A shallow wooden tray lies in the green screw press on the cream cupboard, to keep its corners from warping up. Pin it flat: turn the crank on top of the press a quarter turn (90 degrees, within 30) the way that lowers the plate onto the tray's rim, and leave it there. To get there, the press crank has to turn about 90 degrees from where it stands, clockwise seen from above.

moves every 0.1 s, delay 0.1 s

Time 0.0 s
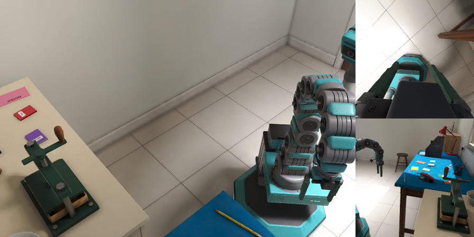C543 R607743409500600500401500511080e614671468

hold
R499497500
R499491500e500492500
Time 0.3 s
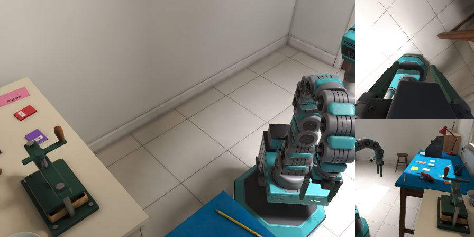C543 R607743409500600500401500511080e614671468

R500484501e500483500
R500478501e500478500
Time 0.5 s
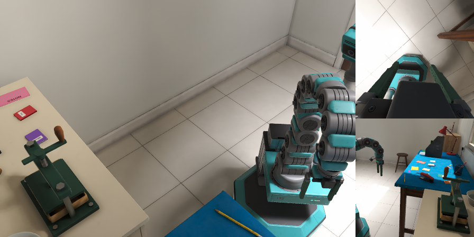C543 R607740408500600500401500511080e614669468

R500474500e500477500
R499475500e500478500
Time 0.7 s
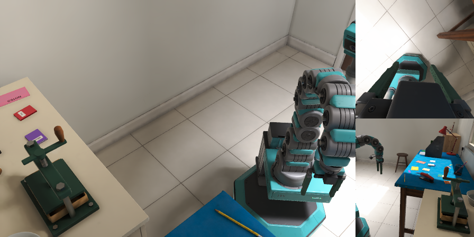C543 R607735409500600500401500511080e614665468

R499478501e500479500
R500479501e500480500
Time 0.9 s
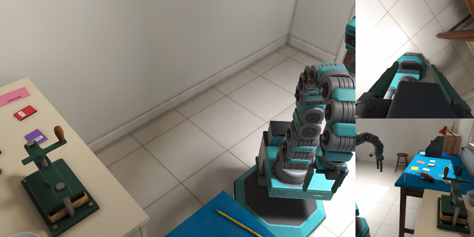C543 R607729409500600500401500511080e614660468

R500481500e500480500
R499480500e500480500
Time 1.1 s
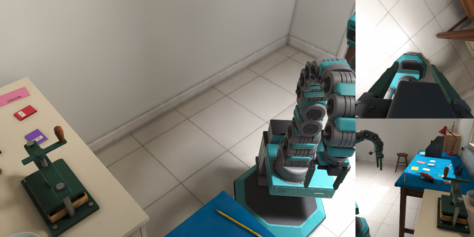C543 R608725409500600500401500511080e614655468

R499480500e500480500
R500484500e500481500
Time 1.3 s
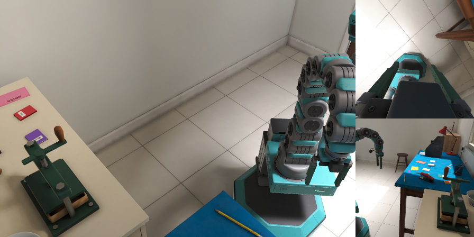C543 R607720409500600500401500511080e614651468

R500492501e500488500
R499498501e500496501
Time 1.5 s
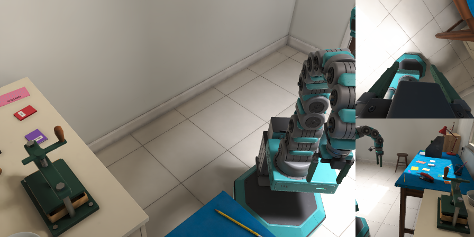C543 R608717408500600500401500511080e614646468

hold
hold
R493496501498502500460
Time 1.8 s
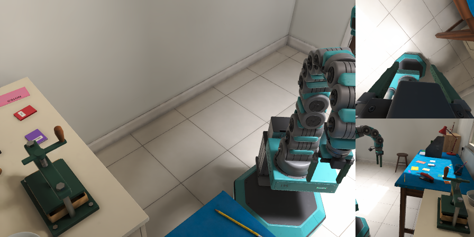C543 R607718409500600500401500511080e614645468

R484492502495505500460
R472488503492509501460
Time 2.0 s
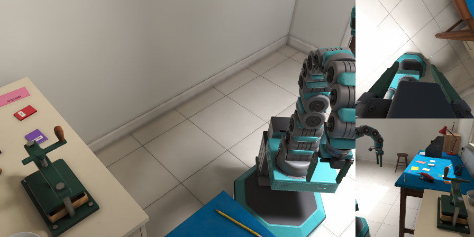C543 R606717409500600499401500512080e614645469

R463484503489512502460
R458482503487513503460
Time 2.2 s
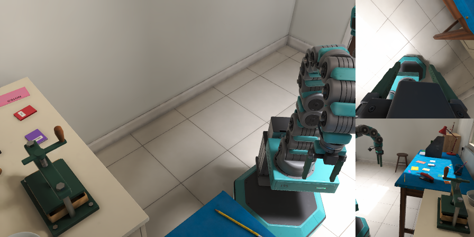C543 R601715409499600494402500518068e612645473

R456482504487514504460
R455482504488514505460
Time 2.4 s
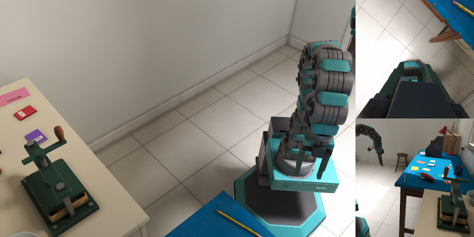C543 R592711410496599484404501528050e609644480

R453482504488514506460
R453483505487513506500
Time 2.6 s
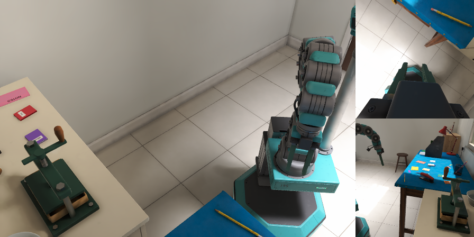C543 R582707411491597476407500538032e608644485

R452483505487513507500
R450483505488513508500
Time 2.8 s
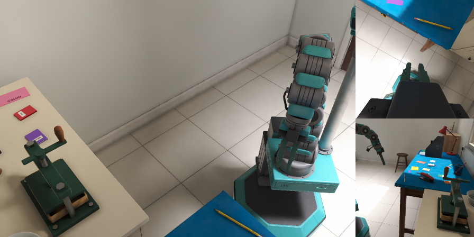C543 R572703412484593468412501547014e607645490

R449483504488512509500
R447484505488512509500
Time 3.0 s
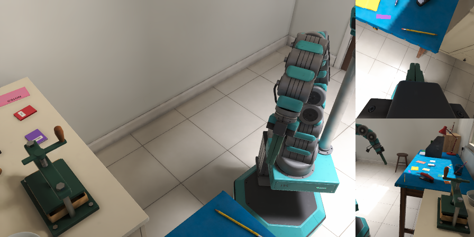C543 R561699414475589462417501556000e606645494

R446483505488512510500
R445483505489511511500
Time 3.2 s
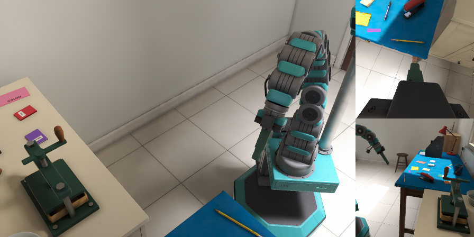C543 R549695415466584457422501563000e605646496

R445484505489511512500
R444484505489510512500
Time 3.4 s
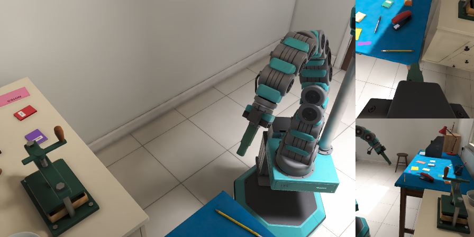C543 R537692417456577454428500569000e604646498

R444484506489510512500
R443484506489509513500
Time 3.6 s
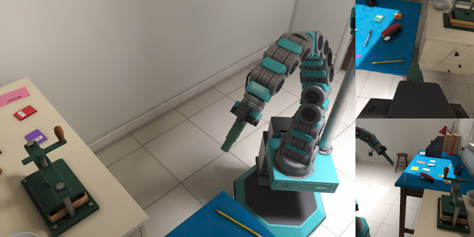C543 R525688418446569451433500574000e602647498

R444485505490508513500
R445486505491508513500
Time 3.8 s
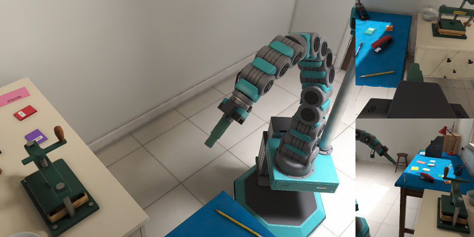C543 R513684420437560451438500579000e600648498

R445487506491508513500
R445488506491507513500
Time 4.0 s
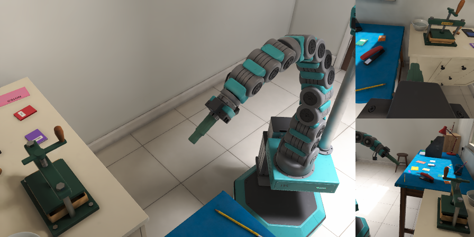C543 R501681422429551451443500582000e596650496

R444488506492506514500
R445487506492506514500
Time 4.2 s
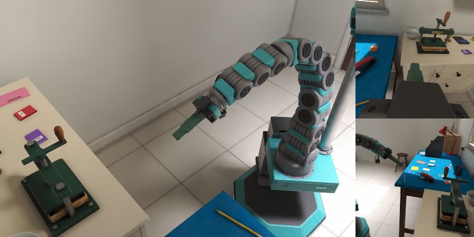C543 R489678423422541452448500585000e592651494

R445488506492506514500
R445489505492505514500
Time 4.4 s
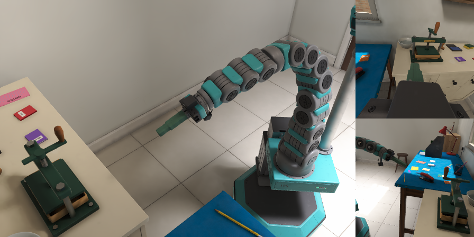C543 R479676425418533453450500587000e586653491

R446489505492505515500
R446491506493505515500
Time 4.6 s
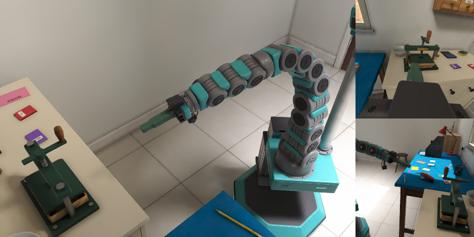C543 R464672427413519455455500589000e579655488

R446491506494504514500
R446492505493504514500
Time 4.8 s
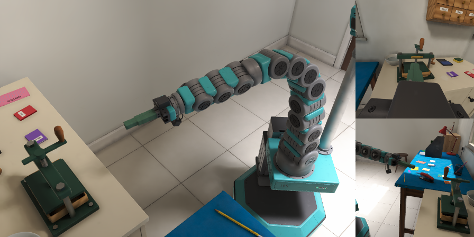C543 R452670429409507458458500591000e571658483

R447491505493504515500
R449492505494504515500
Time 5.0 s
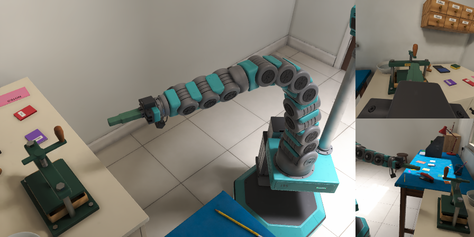C543 R440668431408497461461500592000e562663479

R453494505495503513500
R466495503496502510500
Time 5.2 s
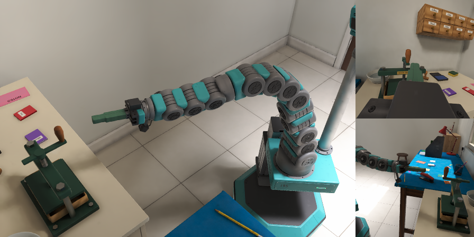C543 R429666432408486464463500593000e552668474

R479497502497502507500
R491498500498501504500
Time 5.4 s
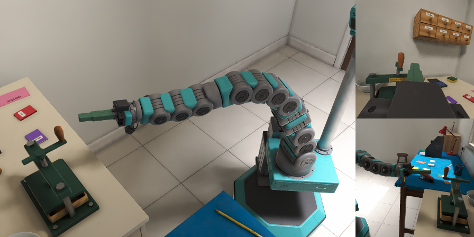C543 R420665433409478466465500594000e544674473

R498499500
hold
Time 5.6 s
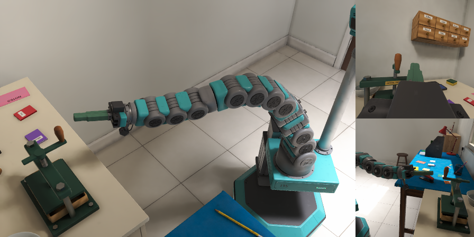C543 R418665433409475467466500594000e541676472

hold
hold
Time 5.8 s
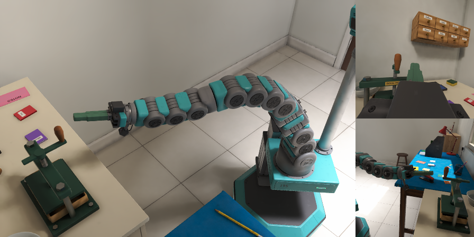C543 R418665433409474467466500594000e541676472

hold
R501498500
R502497500
hold
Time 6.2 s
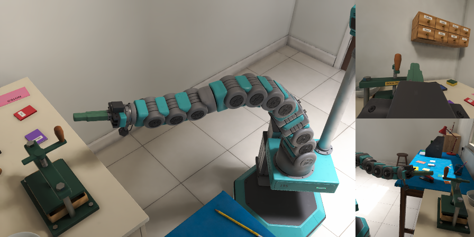C543 R418665433409474467466500594000e541676472

hold
hold
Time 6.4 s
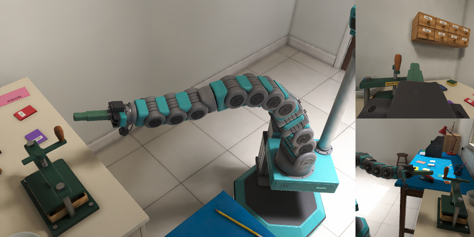C543 R418665433409474467466500594000e541676472

R496499497500500501500
R491499494
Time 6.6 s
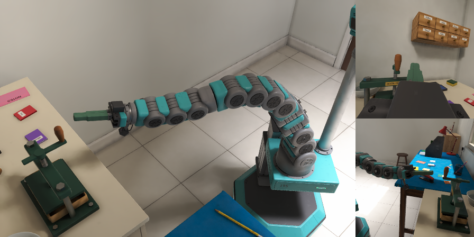C543 R418664433409474467466500594000e541676472

R486501490500499501500
R484500487
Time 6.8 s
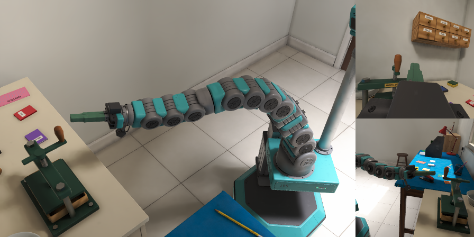C543 R415664431409474467465500594000e539677471

R483500484500499502500
R486500482499499502500
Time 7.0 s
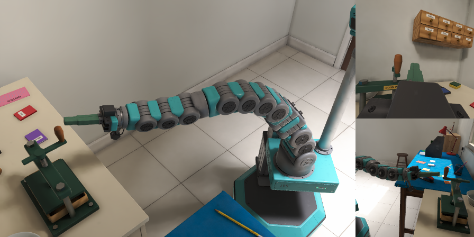C543 R411665428410473466465500594000e534680469

R493500480499498502500
R501499479499497502500
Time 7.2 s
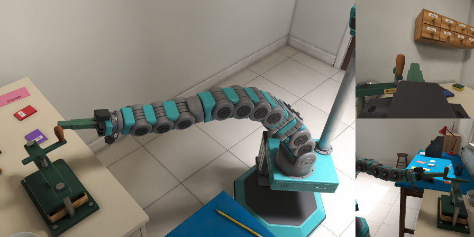C543 R408665424411472465464500593000e530684467

R510496481499497502500
R515498481499497501500
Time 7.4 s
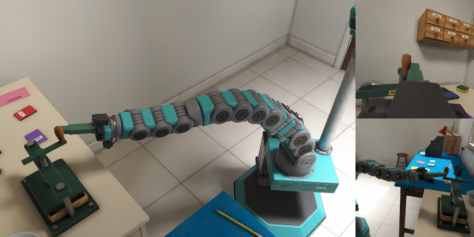C543 R408665420411471464462500593000e529686464

R517499479500496501500
R515499479500496501500
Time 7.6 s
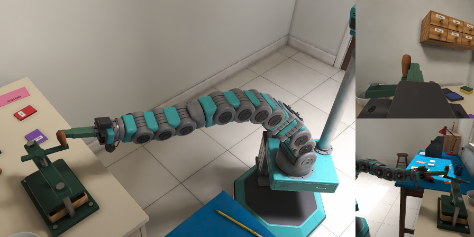C543 R412665415413470461459500591000e530685463

R509500478500497501500
R505500475500497501500
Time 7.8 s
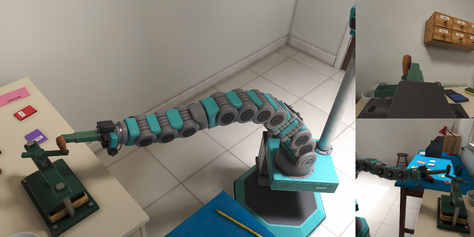C543 R414665410414469459457500590000e532685461

R501500475500497501500
R498500474500497501500
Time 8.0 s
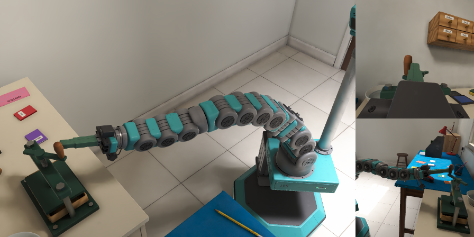C543 R414665406415468458455500590000e531686458

R495500472500497501500
R493500472500497501500
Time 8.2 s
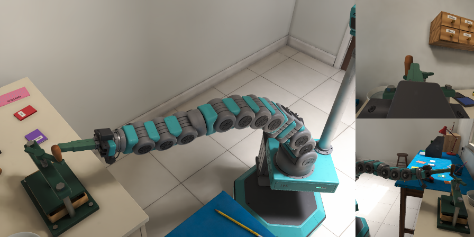C543 R413665403416467457454500589000e530688456

R493500472
R494500475
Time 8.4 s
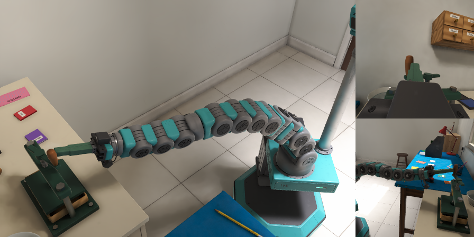C543 R412665399416467456454500589000e527691454

R498501480
R500501484500497500500
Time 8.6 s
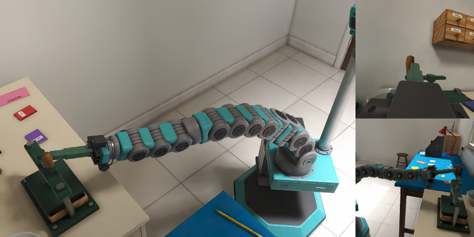C543 R410665396416467457454500589000e525694451

R502500486
hold
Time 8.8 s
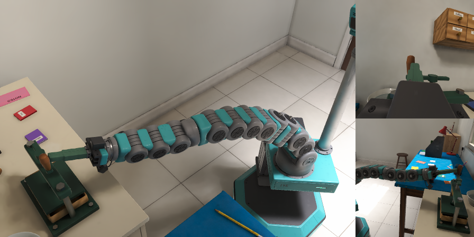C543 R409666395417467456453501588000e523695451

R502499496
hold
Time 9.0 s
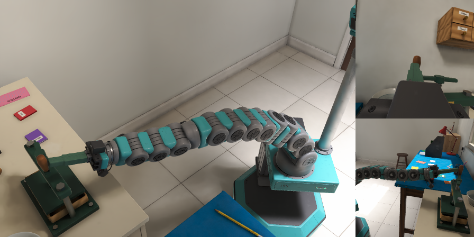C543 R410666391417467454452500588000e523696449

R500499504500500500540
R503498505500500500540
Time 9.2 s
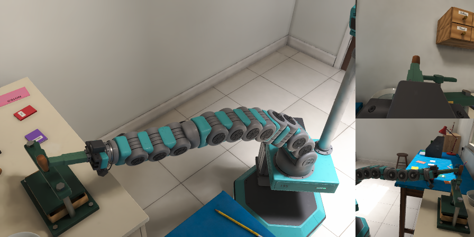C543 R410666392417467454452500587000e523696450

R507498506500500500540
R514498508501500499540
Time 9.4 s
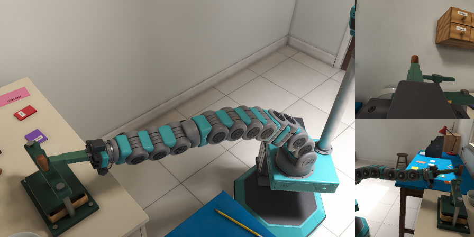C543 R410666393417467454452500588000e523696450

R519498510501500498540
R523500511501500497540
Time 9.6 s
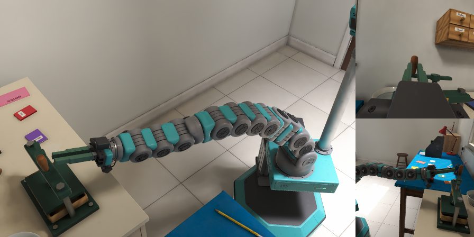C543 R414666395417468454452500588017e527692452

R526499513502499497540
R525500514502500497540
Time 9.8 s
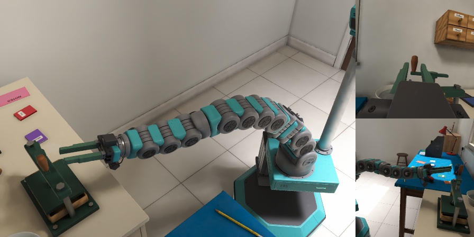C543 R419666397417470454452500587035e532687454

R523499514502500498540e526483506
R518500509501500498532e519489503
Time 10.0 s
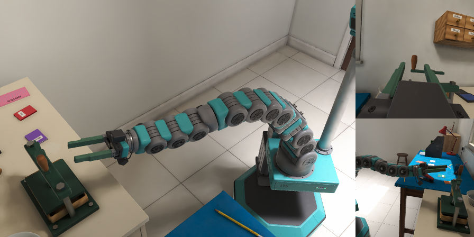C543 R424666400416472453452500587053e538681457

R511499507
R505500503
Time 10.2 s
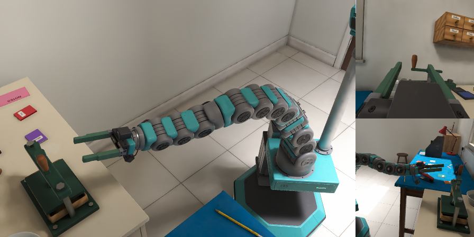C543 R428666402416473453452500587071e543679457

hold
hold
